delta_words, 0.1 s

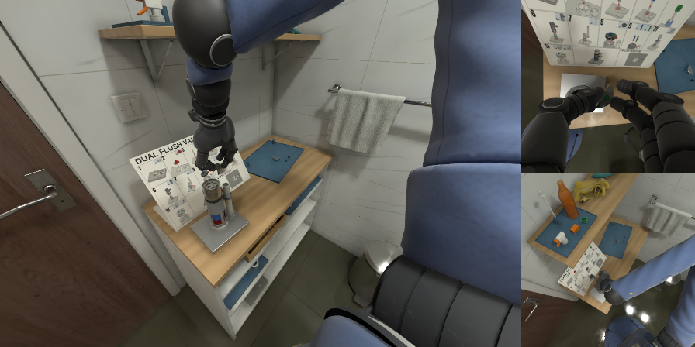R -135 300 456, -16 91 39, 67 -19 72, 11, tips 0 -17 177, 15 21 178, -15 13 178. Base. Head -27 37. Camera 571, 0 60 80, 100 0 0

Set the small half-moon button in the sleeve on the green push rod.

R left 6 down 2 near 17 tipnear 1 ccw 16 tipright 2 close 11t500511496i500500501m500482492 B500500500 E501500
